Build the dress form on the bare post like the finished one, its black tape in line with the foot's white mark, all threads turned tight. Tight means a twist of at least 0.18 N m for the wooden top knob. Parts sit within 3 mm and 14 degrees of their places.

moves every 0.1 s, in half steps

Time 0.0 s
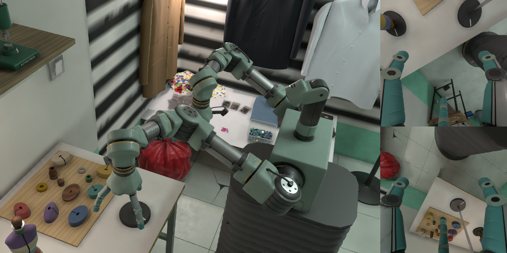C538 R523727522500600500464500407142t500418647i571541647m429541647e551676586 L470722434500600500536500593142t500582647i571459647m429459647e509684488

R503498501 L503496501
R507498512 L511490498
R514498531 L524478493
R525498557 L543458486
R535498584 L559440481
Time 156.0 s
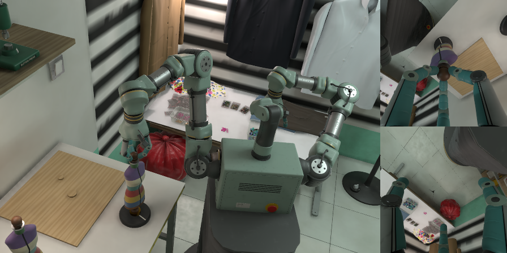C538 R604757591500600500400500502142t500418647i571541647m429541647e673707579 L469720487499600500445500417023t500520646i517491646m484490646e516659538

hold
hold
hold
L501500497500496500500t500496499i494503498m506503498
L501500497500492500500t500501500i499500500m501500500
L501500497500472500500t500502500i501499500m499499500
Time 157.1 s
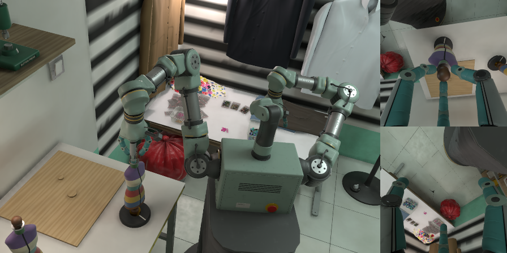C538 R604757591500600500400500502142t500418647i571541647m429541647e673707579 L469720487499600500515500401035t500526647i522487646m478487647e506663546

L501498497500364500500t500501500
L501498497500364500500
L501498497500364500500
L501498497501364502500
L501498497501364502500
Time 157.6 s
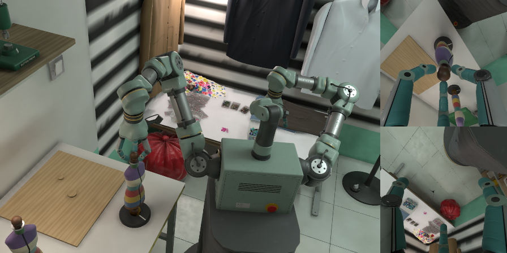C538 R604756591500600500400500502142t500418647i571541647m429541647e673707579 L469720487500600499588500453036t500526647i523487647m478487647e492671552

L501498497500362500500
L502498496500362500500
L502498496500364500500
L501498497501364502500
L501498497501364502500
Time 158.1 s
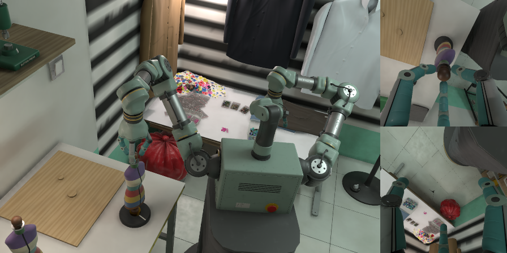C538 R604756591500600500400500502142t500418647i571541647m429541647e673707579 L469720487500600499580500560036t500526647i523487647m477487647e482677553

L502498496502362499500
L502498496502362499500
L501498497500364500500
L502498499500364500500
L502498499500364500500
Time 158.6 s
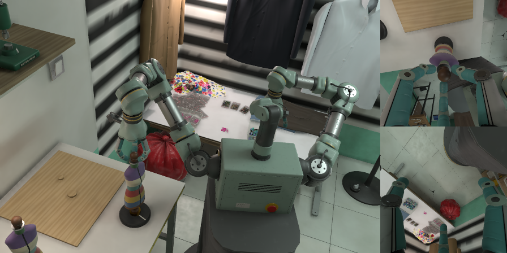C538 R604756591500600500400500502142t500418647i571541647m429541647e673707579 L469720487501600500500500600036t500526647i523487647m477487647e476681552

L503498498500362500500
L502498496500362500500
L502498496500364500500
L502498496500364500500e484514500
L502498496500366500500t500496500i497502500m503502500
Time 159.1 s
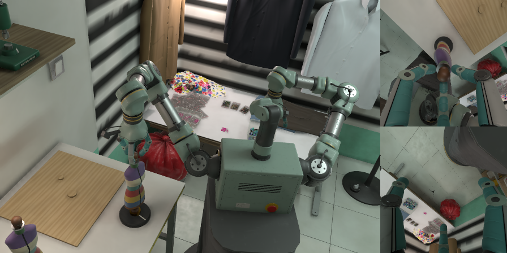C538 R604757591500600500400500502142t500418647i571541647m429541647e673707579 L469720487501600501410500543036t500526647i523487647m478487647e473683551

L503498498500380500500t500495500i496503500m504503500
L502498499500404500500t500495500
L502498499500444500500t500495500i496502500m504502500
L501498497500484500500t500499499i498501499m502501499
L502498496500530500500t500496498i494503497m506503497
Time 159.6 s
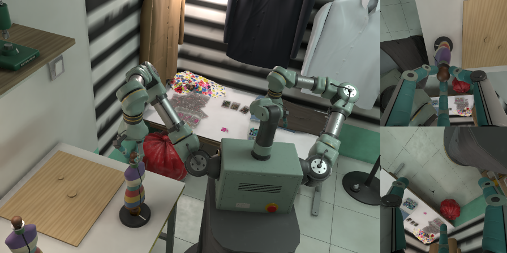C538 R604756591500600500400500502142t500418647i571541647m429541647e673707579 L469720487500600501400500494026t500520646i518490646m481489647e472684551

L502498496500566500500t500495497i492504496m508505496e503500505
L502498496500598500500t500495498i493504497
L501496497501618502500i495504498m508503497
L501496497501630502500e511496507
L502496496501634502500
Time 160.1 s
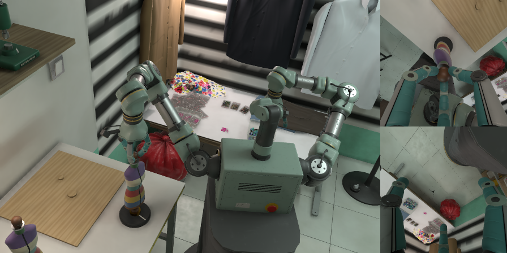C538 R604757591500600500400500502142t500418647i571541647m429541647e673707579 L469720487500600501419500558024t500519646i517490646m481491646e473683551

L502496496500634500500
L502496496500634500500t500494498i495505497m510503496
L502496496500634500500i493505497m511503496
L502496496500634500500t500492497i492506496m512504495
L502496496500634500500e521490508
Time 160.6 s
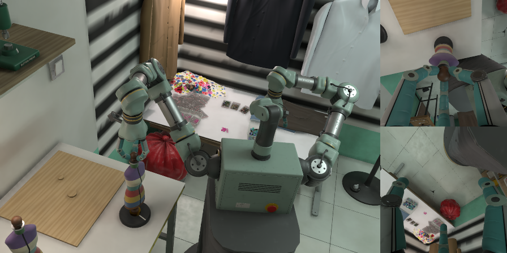C538 R604757591500600500400500502142t500418647i571541647m429541647e673707579 L469720487501600500506500600023t500520646i517491646m482491646e477681552

L502496496500634500500
L501496497501634502500
L502496496501634502500
L502496496500634500500
L502496496500634500500
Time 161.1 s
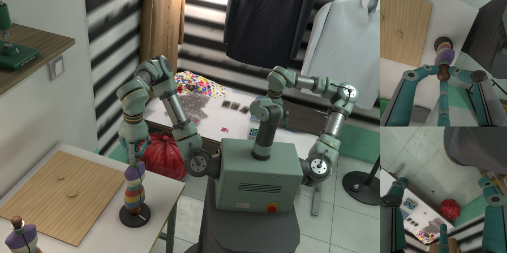C538 R604756591500600500400500502142t500418647i571541647m429541647e673707579 L469720487500600499592500539023t500520646i518491646m483491646e483677552

L501496497500634500500
L501496497500634500500
L501496497500634500500e541476498
L501496497500634500500m509504496
L501496497501634502500
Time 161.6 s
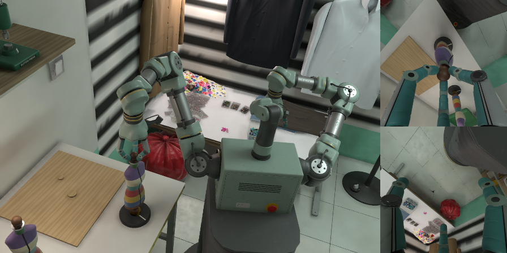C538 R604756591500600500400500502142t500418647i571541647m429541647e673707579 L469720487500600500582500443023t500520646i518491646m483490646e491671551

L501496497501634502500
L501496497501634502500
L501496497498634501500
L501496497498634501500
L501496497500632500500
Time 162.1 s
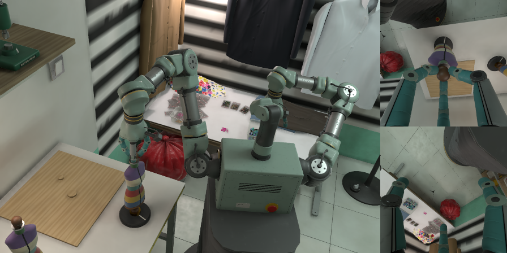C538 R604757591500600500400500502142t500418647i571541647m429541647e673707579 L469720487500600500496500400023t500519646i518491646m483490646e504664546

L501496497500632500500
L501496497500630500500
L501496497501616502500
L501496497501594502500
L501496497500560500500
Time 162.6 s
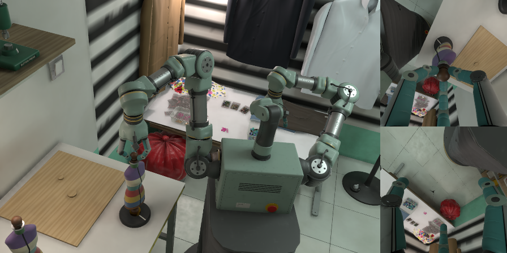C538 R604756591500600500400500502142t500418647i571541647m429541647e673707579 L469720487500600501421500438023t500519646i517490646m483490646e517658537

hold
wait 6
L501494497i490506495m510506495
hold
hold
L501496497501498502500t500495498i493505497m507504497
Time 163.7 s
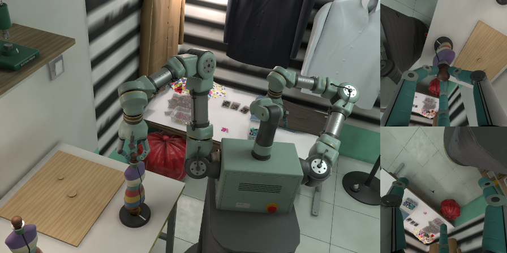C538 R604757591500600500400500502142t500418647i571541647m429541647e673707579 L469720487500600500417500444023t500519646i517490646m483490646e518657535

L501496497501492502500t500498499i498502499m502502499
L501496497500474500500t500501500i501500500m499500500
L501496497500450500500t500502500i502499500m498499500
L501496497500418500500t500503500i503498500m497499500
L501498497500390500500t500504500i503497500m497498500
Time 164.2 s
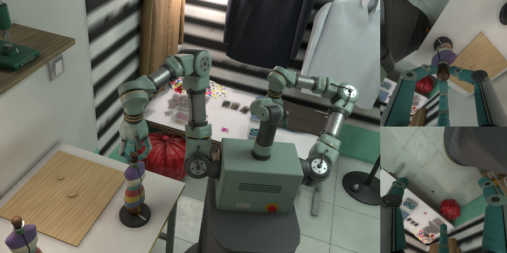C538 R604757591500600500400500502142t500418647i571541647m429541647e673707579 L469720487499600500441500419029t500522646i520489646m480489647e515659539

L501500497500374500500t500504500
L501500497500368500500t500503500m498499500
L501498497500366500500t500502500i501499500
L502498499502366499500m499499500
L502498499502366499500t500501500
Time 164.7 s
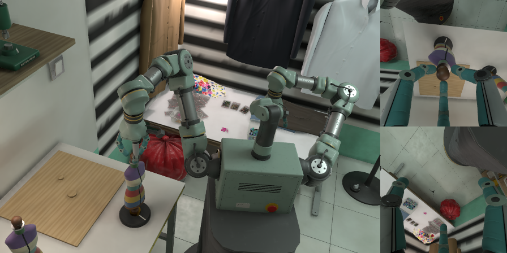C538 R604757591500600500400500502142t500418647i571541647m429541647e673707579 L469720487499600500536500407035t500526646i522487646m478487647e500666548

L501498497500366500500i501500500
L501498497500364500500
L501498497500364500500
L501498497500366500500
L502498496500366500500
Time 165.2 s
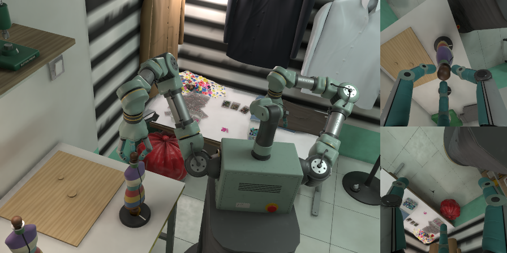C538 R604757591500600500400500502142t500418647i571541647m429541647e673707579 L469720487500600499598500482037t500526646i523487647m477487647e488674552

L502498496500366500500
L503498498500366500500
L502498499500366500500
L501498497501364502500
L501498497501364502500
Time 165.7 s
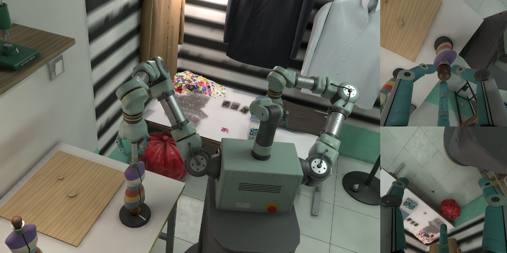C538 R604757591500600500400500502142t500418647i571541647m429541647e673707579 L469720487500600499567500574037t500526646i523487647m477487647e480679553

L502498496500364500500
L503498498500366500500
L502498496500366500500
L502498499500366500500
L501498497500366500500
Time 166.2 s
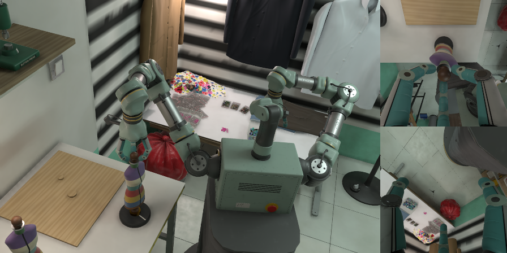C538 R604757591500600500400500502142t500418647i571541647m429541647e673707579 L469720487501600500473500596037t500526646i523487647m477487647e475682552

L502498499500366500500
L503498498500364500500e486514499
L503498498501364502500
L502498496500368500500t500497501i496502500m504503500
L502498496500384500500t500496501
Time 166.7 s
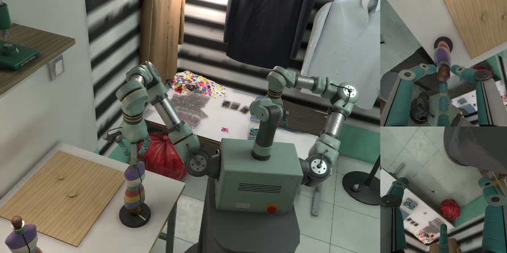C538 R604756591500600500400500502142t500418647i571541647m429541647e673707579 L469720487500600501404500529034t500525647i522488647m479488647e472684551

L502498496500406500500t500496500i496502500m505503500
L502498499500444500500t500494500i496502500m505503500
L502498499500484500500t500498499i499501499m502501499
L501498497500530500500t500496498i495503498m506504497e498504504
L501498497500566500500t500495497i493504496m508505495
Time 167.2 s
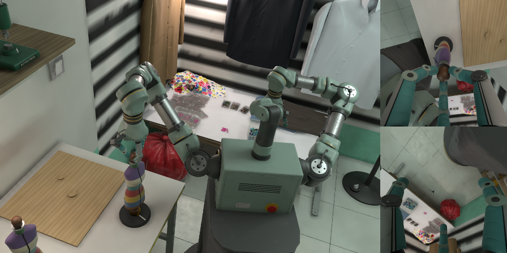C538 R604756591500600500400500502142t500418647i571541647m429541647e673707579 L469720487500600501400500508025t500520646i518490646m482490647e472684551

L502498496500598500500i494504497m507505496
L502498496500618500500i494504497m509504496
L502496496501630502500e511494507
L501496497501634502500t500495499i494504498
L501496497500634500500i495504498m509502497
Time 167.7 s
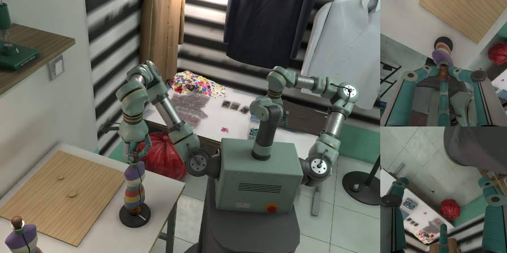C538 R604756591500600500400500502142t500418647i571541647m429541647e673707579 L469720487500600500444500583024t500519646i516490646m482491646e473683551

L502496496500634500500t500495498m510503496
L502496496500634500500t500494498i494505497m511503496
L502498496500634500500t500493497i493506496m512504495
L502498496500634500500t500492497i492506496m512504495e520490506
L501498497500634500500
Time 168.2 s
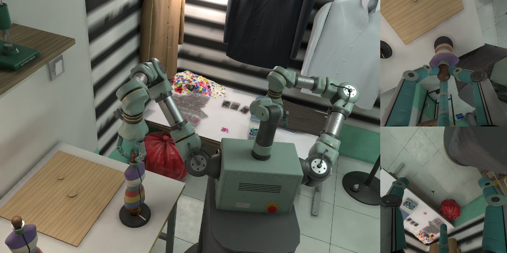C538 R604757591500600500400500502142t500418647i571541647m429541647e673707579 L469720487501600499531500595023t500520646i517491646m483491646e477681552

L501496497500634500500i491505496
L501496497500634500500
L501496497500634500500
L501498497500634500500e533482504
L500498496500634500500t500493497i493504496m509503496
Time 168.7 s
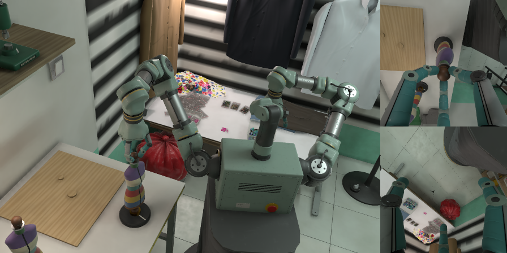C538 R604756591500600500400500502142t500418647i571541647m429541647e673707579 L469720487500600499599500515023t500520646i517491646m483490646e484677553

L500496496500634500500t500492497i492504496m510504496
L501496497500634500500i491505496
L501496497500634500500i490505496
L501498497500634500500t500492496
L501498497501634502500
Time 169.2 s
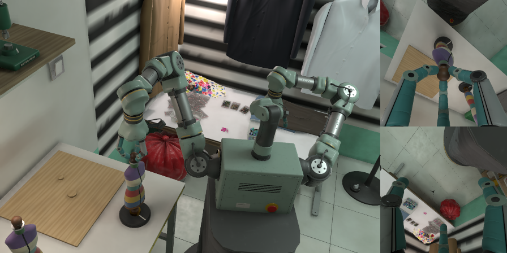C538 R604756591500600500400500502142t500418647i571541647m429541647e673707579 L469720487500600499573500431023t500519646i518491646m484490646e493671551

L501496497501634502500
L501496497500634500500t500493497i491504496m508504496
L501496497500634500500t500495498i493503497m506503497
L501496497500634500500
L501496497500632500500
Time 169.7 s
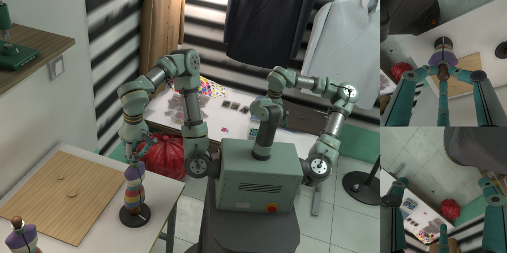C538 R604757591500600500400500502142t500418647i571541647m429541647e673707579 L469720487500600500471500404024t500519646i517490646m483490647e506663545

L501498497500630500500
L501498497501616502500
L501496497501594502500
L501496497501558502500
L501496497500528500500
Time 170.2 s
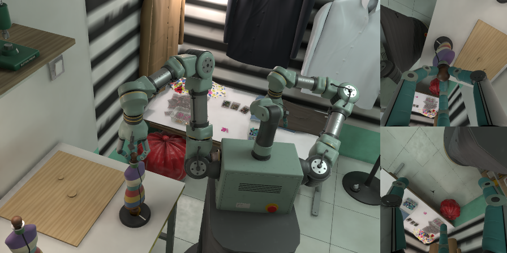C538 R604756591500600500400500502142t500418647i571541647m429541647e673707579 L469720487500600501416500445024t500519646i517489646m482490647e517658536

hold
Li494506497m508503497
hold
Lt500497499i496504498m506502498
L501498497500498500500t500499499i498501499m502501499
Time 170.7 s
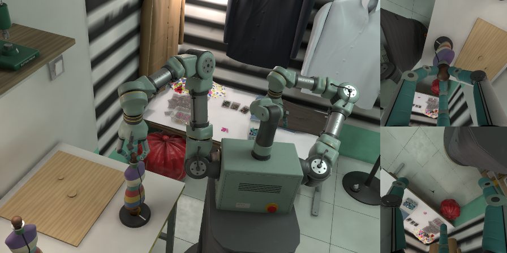C538 R604757591500600500400500502142t500418647i571541647m429541647e673707579 L469720487500600501414500449024t500519646i517490646m482489647e518658535

L501498497500492500500t500501500i500499500m499500500
L501498497500474500500t500502500i502499500m498499500
L501498497500450500500t500503500i503498500m497498500
L501498497500416500500t500504500i504498500m496498500
L502498499500388500500t500504500
